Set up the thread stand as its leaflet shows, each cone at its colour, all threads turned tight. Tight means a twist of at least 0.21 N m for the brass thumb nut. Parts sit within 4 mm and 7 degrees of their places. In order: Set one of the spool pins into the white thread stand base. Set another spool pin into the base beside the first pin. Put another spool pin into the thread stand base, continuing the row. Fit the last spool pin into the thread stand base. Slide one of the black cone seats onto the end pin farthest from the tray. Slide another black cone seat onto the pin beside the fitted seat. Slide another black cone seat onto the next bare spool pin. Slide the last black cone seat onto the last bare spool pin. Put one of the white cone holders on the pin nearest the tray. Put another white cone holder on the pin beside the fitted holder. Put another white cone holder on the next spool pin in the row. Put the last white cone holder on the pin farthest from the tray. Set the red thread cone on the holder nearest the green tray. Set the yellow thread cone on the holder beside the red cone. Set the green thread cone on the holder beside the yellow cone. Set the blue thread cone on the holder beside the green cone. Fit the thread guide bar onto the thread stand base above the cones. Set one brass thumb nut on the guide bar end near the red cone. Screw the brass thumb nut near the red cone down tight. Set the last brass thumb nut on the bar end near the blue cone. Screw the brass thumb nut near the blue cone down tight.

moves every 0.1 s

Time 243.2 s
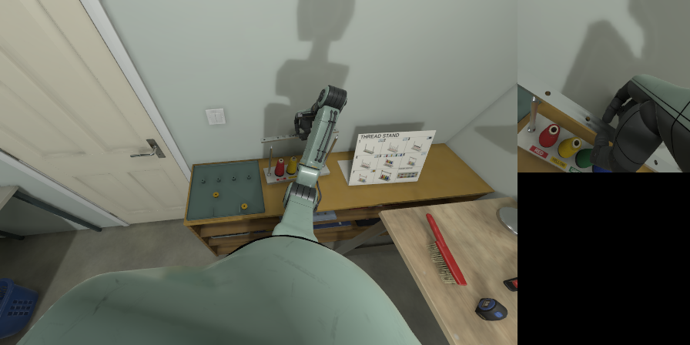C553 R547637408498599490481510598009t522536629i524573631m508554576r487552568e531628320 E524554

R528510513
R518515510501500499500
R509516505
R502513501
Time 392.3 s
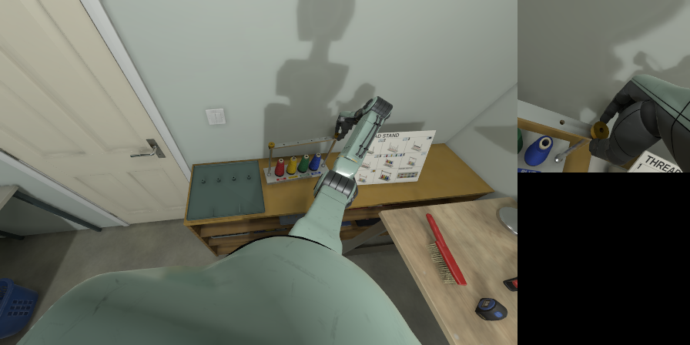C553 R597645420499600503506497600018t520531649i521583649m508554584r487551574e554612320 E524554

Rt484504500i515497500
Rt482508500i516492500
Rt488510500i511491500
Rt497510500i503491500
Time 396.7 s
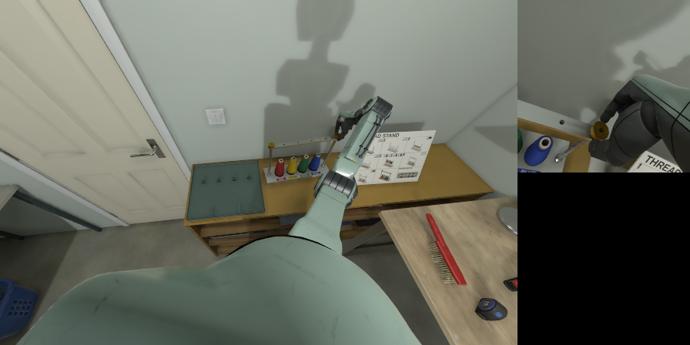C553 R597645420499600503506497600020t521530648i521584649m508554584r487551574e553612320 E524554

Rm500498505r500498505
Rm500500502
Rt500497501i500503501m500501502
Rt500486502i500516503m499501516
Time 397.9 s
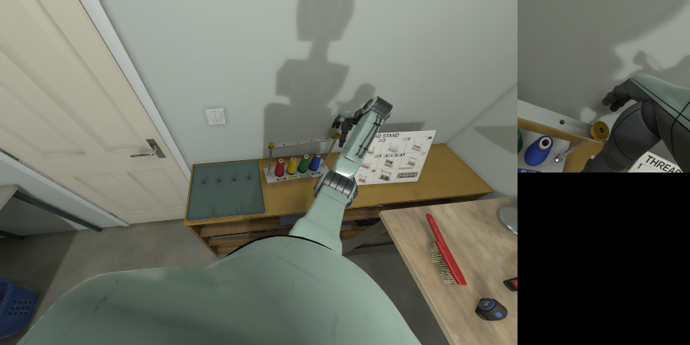C553 R597646420499600503506497600115t519488648i531623650m508624650r487548580e553612320 E524554

Rt500499500i500502500
hold
Rt500505501i500499500m500499500
R499500501499497499500t500509501i500496501m500495500
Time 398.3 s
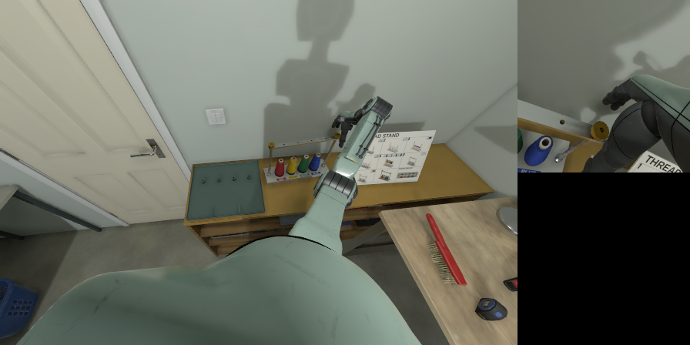C553 R597646420499600503506497600115t519487648i530624649m508626650r487548580e553612320 E524554

R499499501498494499500t500512501i500493501m500492500
R499498501498492499500t500510501i500491501m500489500
R499498501499492499500i500489500m500489500
R499500501499495500500t500505500i500490499m500489500
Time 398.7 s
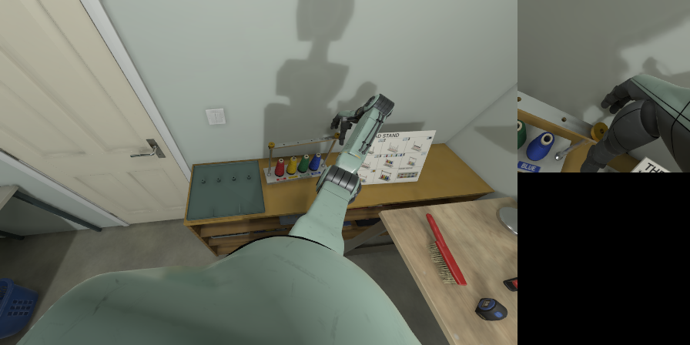C553 R596645420500600500495500600095t519500650i530614651m508615650r487548580e555608322 E524554

R500499501500498500500i500491499m500489500
Rt500502498i500491500m500489500
Rt500504499i500491500m500489500
Rt500508500i500489500m500489500
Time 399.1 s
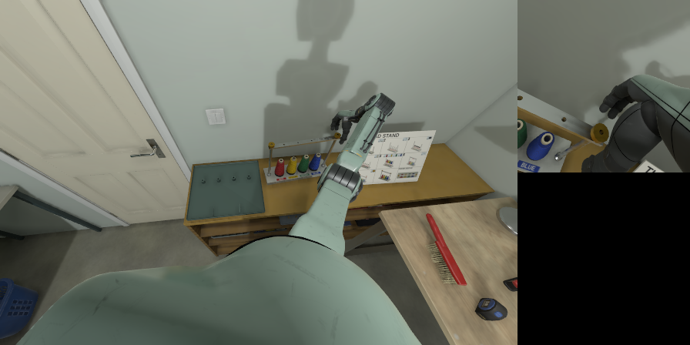C553 R596645421500600500493500600078t520504649i530602650m508601650r487548580e555607322 E524554

Rt500510500i500489500m500489500
Rt500511500i500489500m500489500
Rt500511500i500494500m500495500
Rt500511500i500495500m500495500
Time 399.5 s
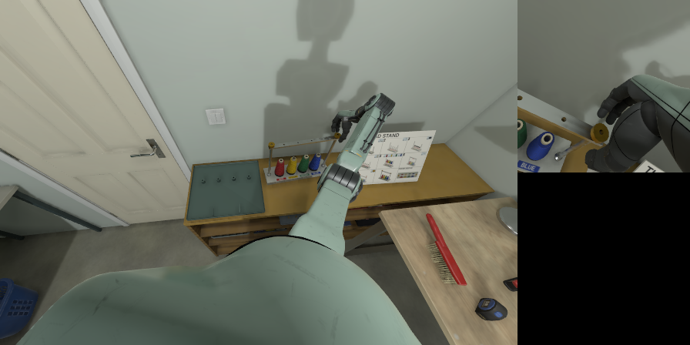C553 R596645421500600500493500600053t520517649i530589650m508588650r487548580e555607322 E524554

Rt500510500i500496500
Rt500501500i500497500m500496500r500500499
Rt500499500i500499500m500499500
Rt500501500
Ri500499500m500499500
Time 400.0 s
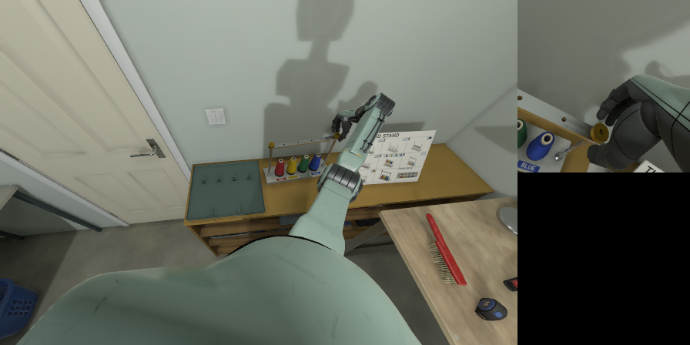C553 R596645421500600500493500600044t519522649i530586650m508585650r487548579e555607322 E524554

Rt500508499i500497499m500497499r500501499
Rt500502500i501500500m500501500r500500501
Rt500501500m500501500r500500501
hold
hold
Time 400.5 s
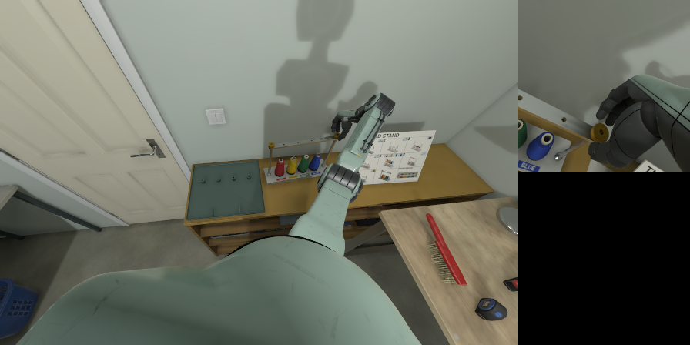C553 R596645421500600500493500600039t519527649i531585650m508585650r487548580e555607322 E524554

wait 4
Rt500503500i500497500m500497500
Rt500505500i500495500m500495500
hold
Rt500504500i500495500m500495500
Rt500499500i500495500m500495500
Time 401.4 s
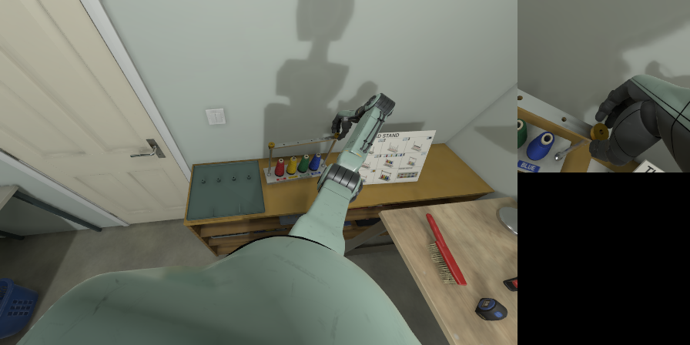C553 R596645421500600500493500600030t520531649i531580650m508580650r487548580e555607322 E524554

Ri500495500m500495500
Ri500495500m500495500
Ri500495500m501500500
Ri499495500m500501500
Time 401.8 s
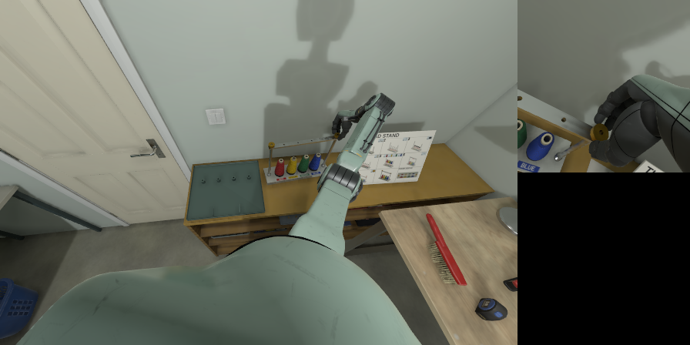C553 R596645421500600500493500600027t519529649i531574650m508576650r487548580e555607322 E524554

Rt501510498i499496498m500495498r500500499
Rt502521495i498491497m499490496r500500496
Rt502525493i498489495m499488495
R500500499t502523494r500500496
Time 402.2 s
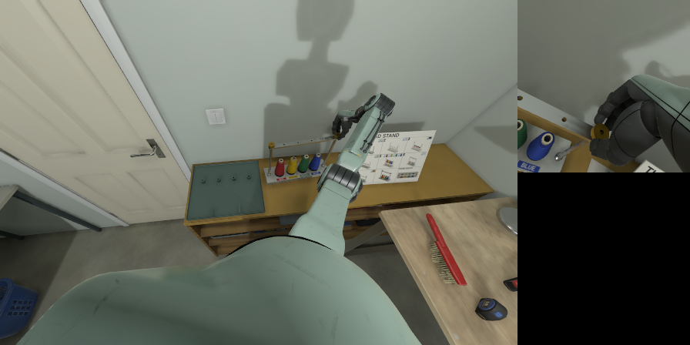C553 R596645421500600500493500600023t520532648i531574650m508575649r487548576e555607322 E524554

Rt501522494i498489496r500500497
Rt501521494r500500497
Rr500500497
Rr500501497
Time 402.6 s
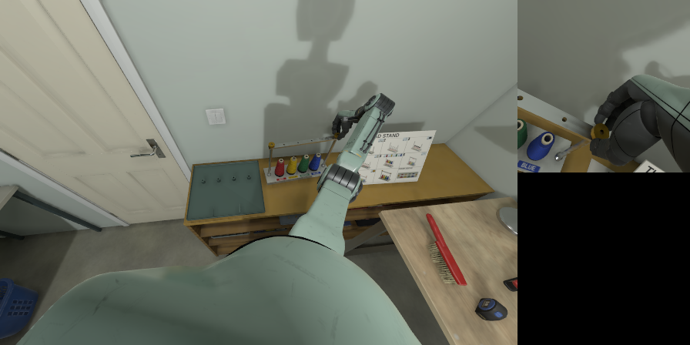C553 R596645421500600500494500600023t520532648i531574649m508575649r487548573e555607322 E524554

R500500500500501500500
R500500500500505500500r500501497
R500500500500509500500
R500500500500514500500r500501497
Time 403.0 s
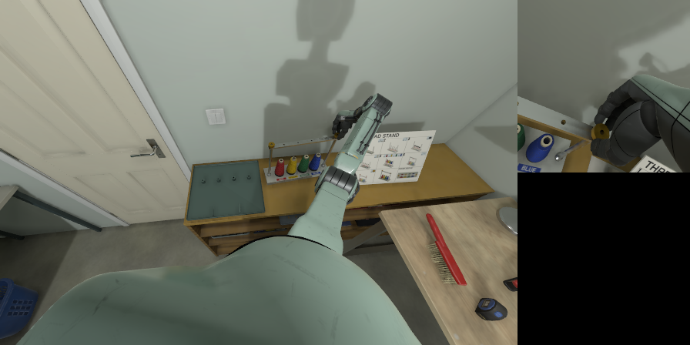C553 R596645421500600500504500600022t518533648i531574649m508575649r487550569e554609322 E524554

R501500500500517500500
R501500500500518500500t504522494m500488496r500502498
R501500500500518500500t506525492i498488496m500487495
R501500500499516499500t508528491i498487496m499485494
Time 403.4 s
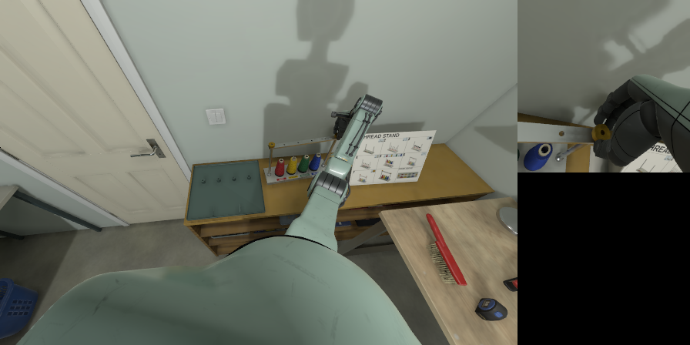C553 R596645421500600500530500595021t514533648i531572649m509576650r487552567e550615321 E524554

R502500500499512499500t510530490m499483493
R502500499500506500500t512530490
hold
Rt513530490i496488495m499483492
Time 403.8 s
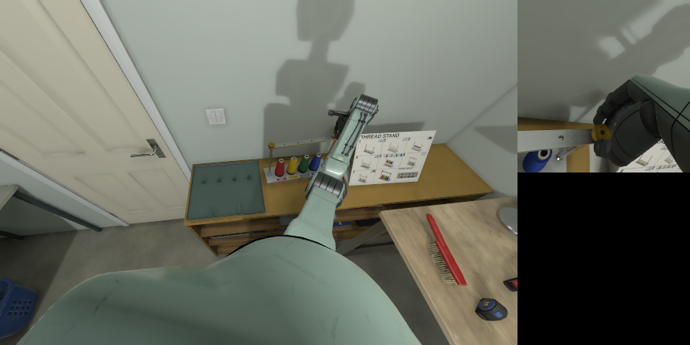C553 R596645421500600500537500593020t513534648i532571649m509575650r487552567e548616321 E524554

hold
R501500499499506500500
R502500499499518500500t514530490i497487495m498483492
R502500499500523500500
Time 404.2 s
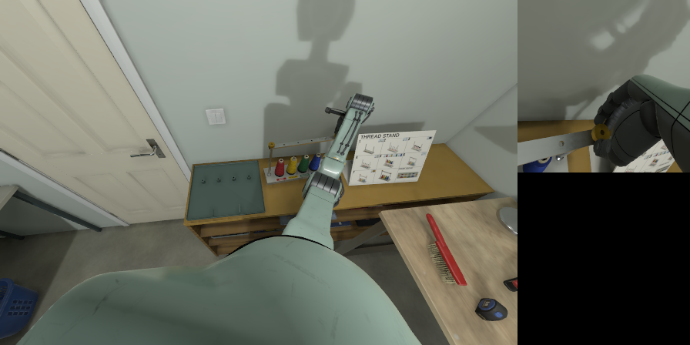C553 R596645421500600500552500585021t514533648i531572649m508575650r487552567e546616322 E524554

R502499498500515499500
Rt515531489
hold
hold
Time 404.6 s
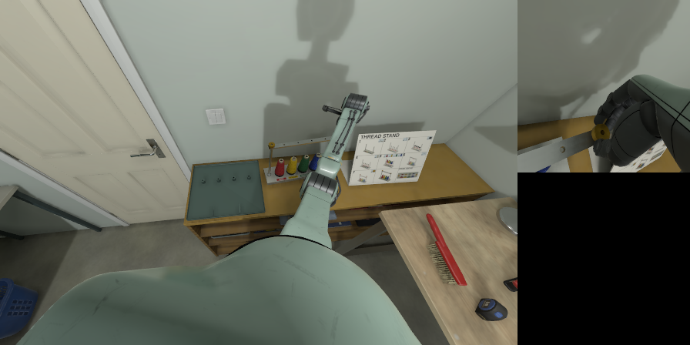C553 R596645421500600500558500581021t514534648i531572649m508575650r487552567e544617322 E524554

R503499498500496500500
R503499498500490500500t516531489i497486495
R503499498500489500500
R503499499500490500500
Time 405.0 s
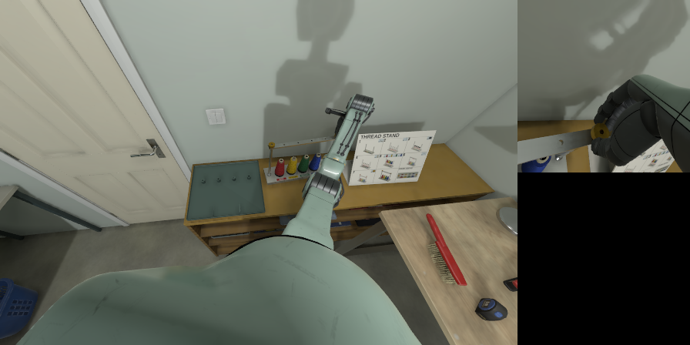C553 R597645420500600500546500589021t519533648i531573650m508574649r487552567e546617321 E524554

R502499499500494500500
hold
hold
R502499499499498500500t508523493i497488496m500488495
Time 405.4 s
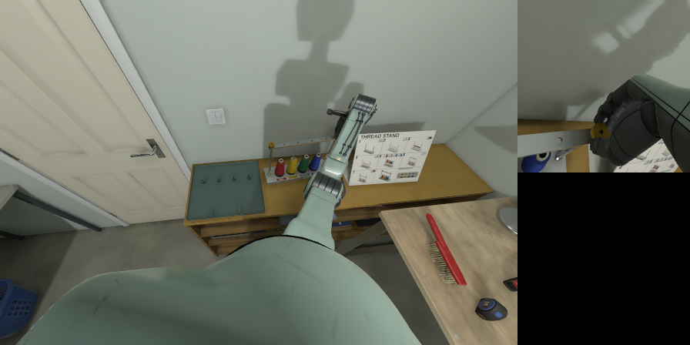C553 R597645420500600500542500591021t520533648i531574650m508574649r487552567e547617321 E524554

R502499499499497500500t503508499i499496499m500496499
R501500499500497500500t499500500i501500500m500501500
Rt499500500i500501500
R501500499500499500500t500500499
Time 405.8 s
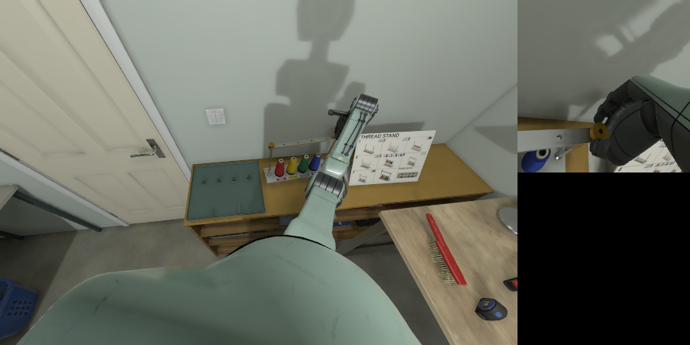C553 R597645420500600500539500592025t520532649i532576650m508576650r487552567e548616321 E524554

Rt500499500i499501500m500501500
Rt500497500i499502500m500503500
Rt500494500i499508499m500508500r500499504
Rt500492500i499513499m500510500r500498506
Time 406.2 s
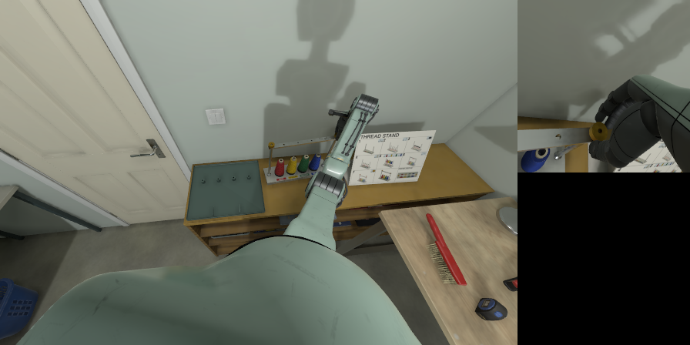C553 R597645420500600500538500592034t520527648i531581650m508581650r487551569e548616321 E524554

Rt500495500i500511499m500508500r500499506
Rt500499500i500504500r500499507
Rt500504500i500499500m500498500r500498507
R498500501t500507500i500497501m500495500
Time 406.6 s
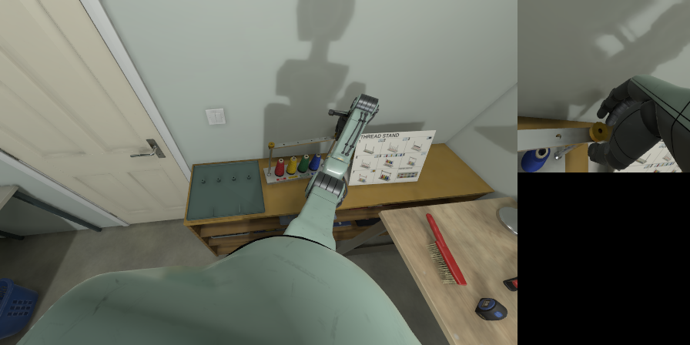C553 R597645420500600500538500592041t520526648i530588649m508585650r487549578e548616321 E524554

R497500501i500497500r500499503
Rt500504500i500496500m500495500
Rt500503500i500495500m500495500
Rt500503500
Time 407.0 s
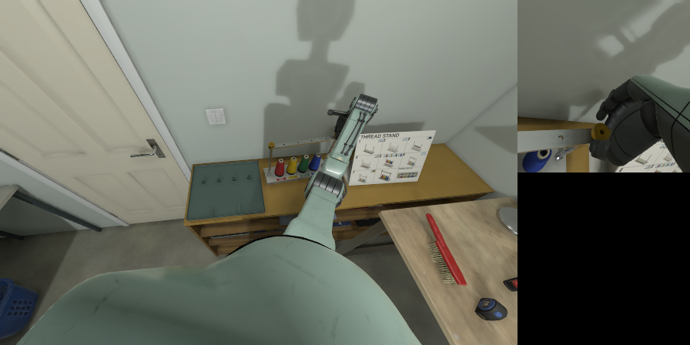C553 R596645421500600500538500592030t520531649i530583650m508579650r487548580e547616321 E524554

Rt500503500i500496500m500495500
Rt500499500i500495500m500495500
Rm501500500
Ri500496500
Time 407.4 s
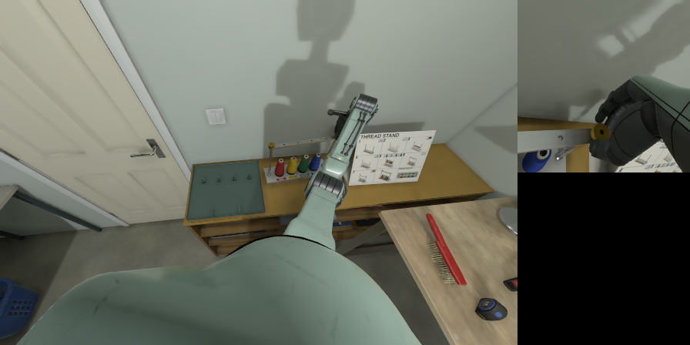C553 R596645421500600500538500592028t520530649i530578650m508577650r487548580e547616321 E524554

Ri500495500
Ri500495500
R500500500500501500500i500498500
R500500500500504500500t501511498i499496498m499494498r500500499
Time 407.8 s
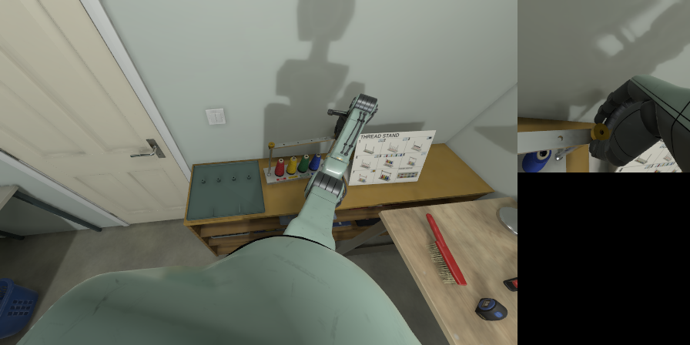C553 R596645421500600500540500592027t520530649i531575650m509577650r487548580e547616321 E524554

R500500500500508500500t501519495i499492497m499491496r500500496
R500500500500513500500t501515497i499494498m499493498
R500499500500517500500t502517496i499493498m500493498r500500496
R500499500500518500500t504520495i498491498m500491497r500500497
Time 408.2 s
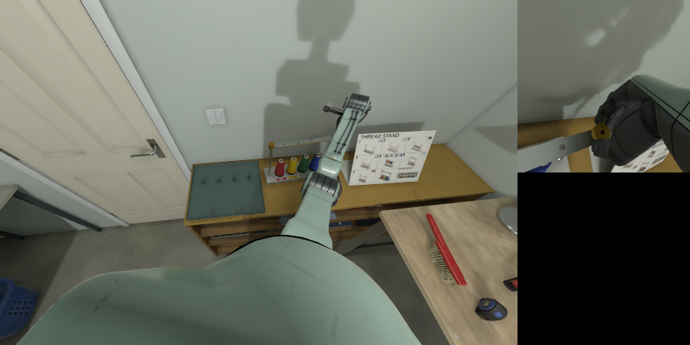C553 R596645421500600500558500581023t516533648i531574649m508577650r487548575e545617322 E524554

R501499499500518500500t506523493i498490496m499488495r500500497
R501499499500516500500t508526492i498489496m499486494r500500497
R501500499500515499500t510529490i498488495m499484493r500501497
R501499498499513499500t511531490i498488496m499483493r500501497
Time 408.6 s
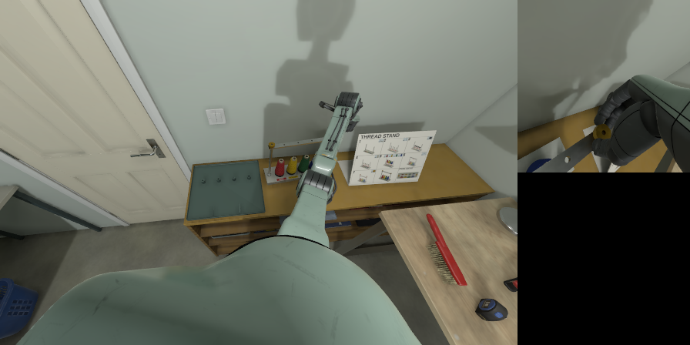C554 R596645421500600500575500566021t517534648i531572649m509578650r487549571e541617324 E524554

R502499498499511500500i498489496m499482492r500501497
R502499498500508500500t508529490r500501497
hold
hold
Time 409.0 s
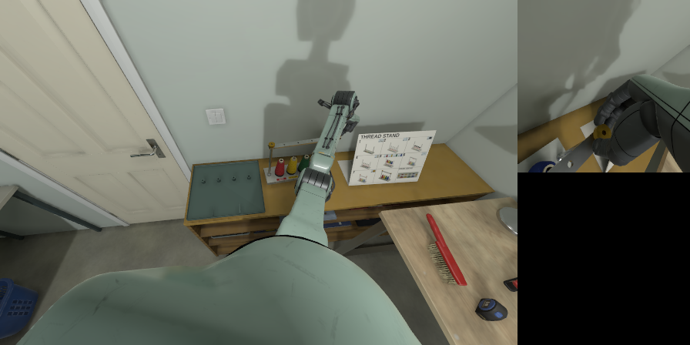C553 R596645421500600500580500559021t516534648i531571649m509578650r487550568e540616325 E524554

Rt510530490r499502499
R502499498500499500500
R503499497500495500500
R503499497500490500500t511530489
R503499497499488500500
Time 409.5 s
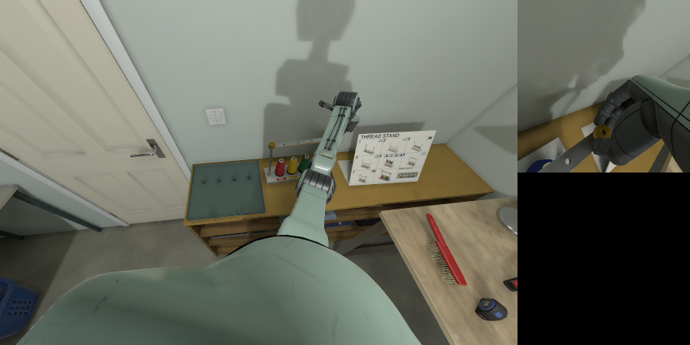C553 R596645420500600500575500566021t518534648i531571649m509577650r486552567e541617324 E524554

R503499498500490500500
R503499499500494500500
R502499499
hold
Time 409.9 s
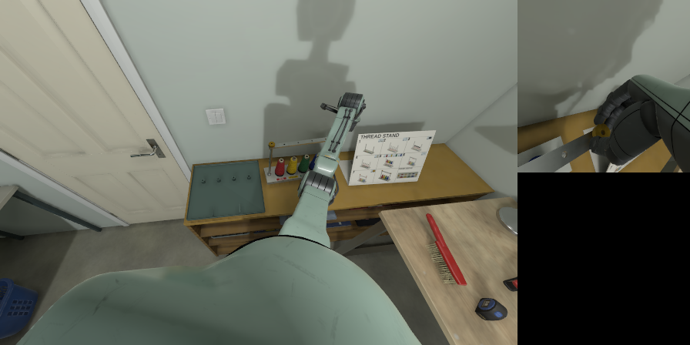C553 R597645420500600499568500574021t522534648i531572649m509577650r486552567e542617323 E524554

hold
R501499499501499500500t502515496i499494498m499491496
R501499500501497500500t499500500i501500500m500499500
R501499500500496500500t500499500i500501500m500501500
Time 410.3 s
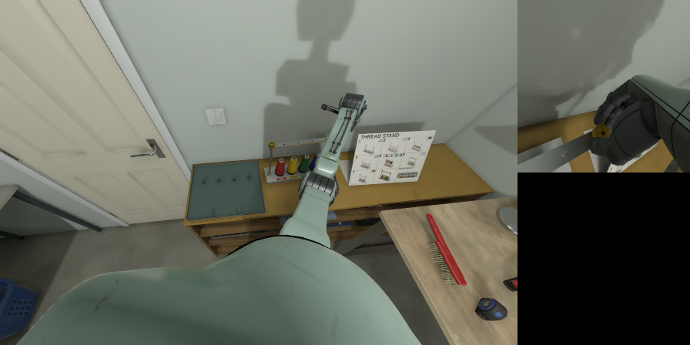C553 R597645420500600500565500576023t522532648i532572649m509577650r486552567e543618323 E524554

hold
R500500500500499500500t500500499i499501500m500501500
Ri500501500m500501500
Rt500496500i500506500m500505500r500500501
Rt499492500i500513500m500508500r500498505
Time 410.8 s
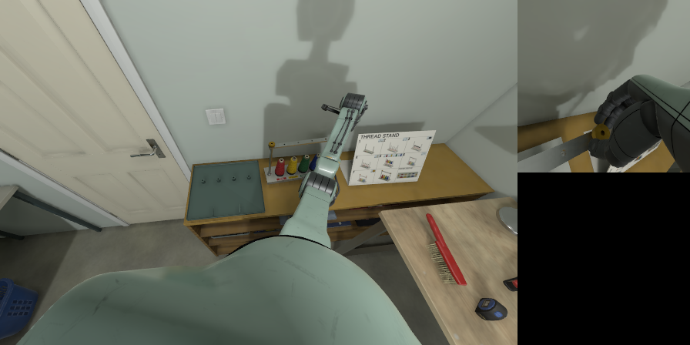C553 R597645420500600500564500577027t522531648i532575649m509579650r486552567e543617323 E524554

Rt498491501m499508500r500499506
R500500500t498496501i499508501r501499506
R500499500t499500501r501499506
R500497500t499501500i500502501m500502500r501499505
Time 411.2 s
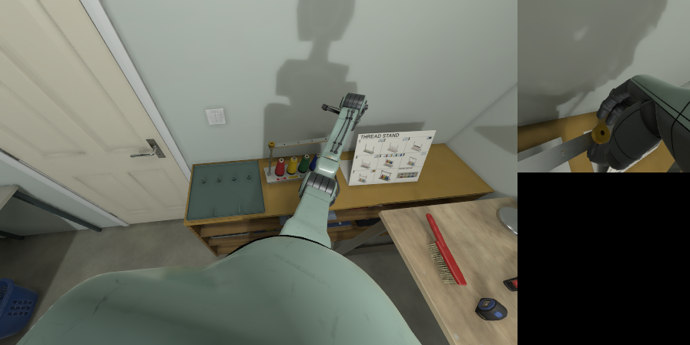C553 R597645420500600500564500577044t520524649i531587650m508587650r487550575e543617323 E524554

R500493500i500501500r500498505
R500488500
R500483499
R500478493
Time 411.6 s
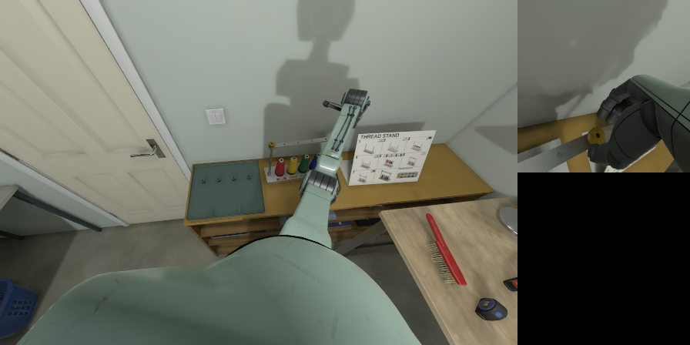C553 R597640420500600500564500577045t520524649i531588650m508589650r487548579e543616324 E524554

R501475485
R503480473
R505486462
R506492459
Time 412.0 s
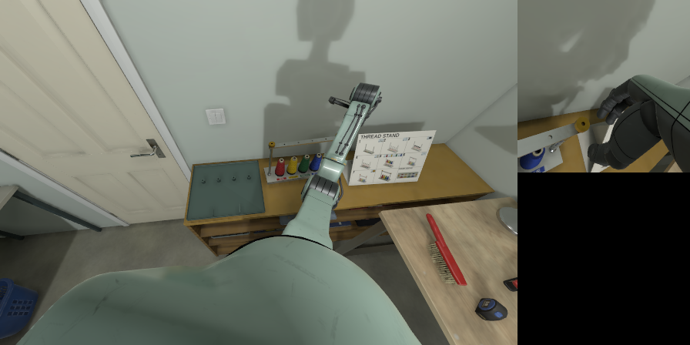C553 R598631409501600501564499577045t520524649i531588650m508589650r487548580e545620319 E524554

R505496461
R503499467
R503501473
R502501480
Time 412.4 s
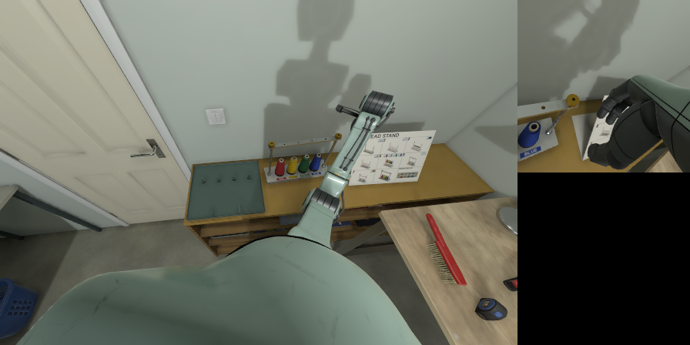C553 R600630394501600501564499577045t520524649i531588650m508589650r487548580e547627312 E524554

R502500486
R501500493
hold
hold
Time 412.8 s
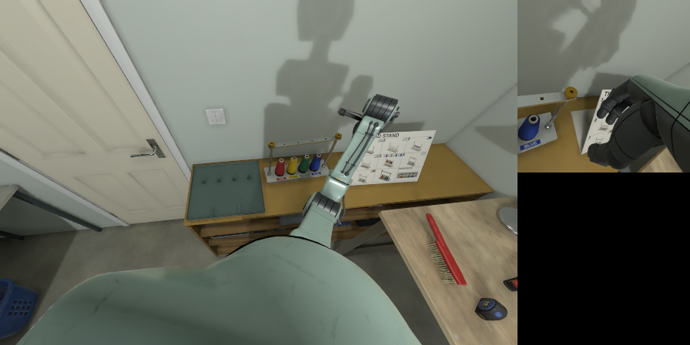C553 R600630390500600500564500577045t520524649i531588650m508589650r487548580e547629311 E524554

R500500500
hold
hold
hold
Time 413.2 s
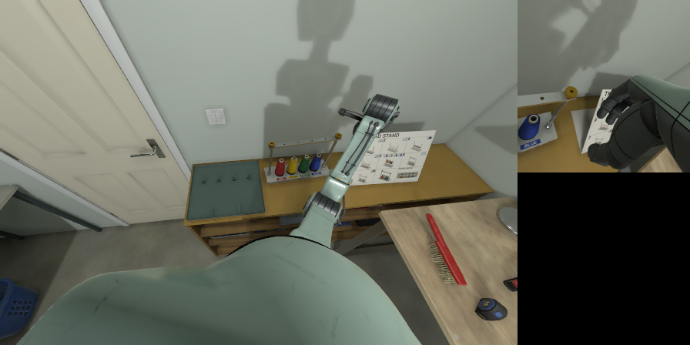C553 R600630390500600500564500577045t520524649i531588650m508589650r487548580e547629311 E524554

hold
hold
hold
hold
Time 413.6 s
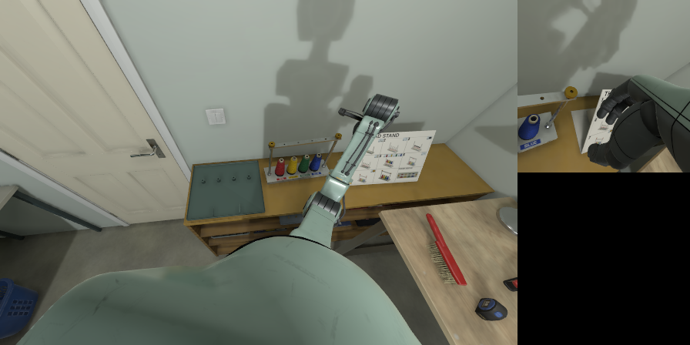C553 R600630390500600500564500577045t520524649i531588650m508589650r487548580e547629311 E524554

R500500500
done
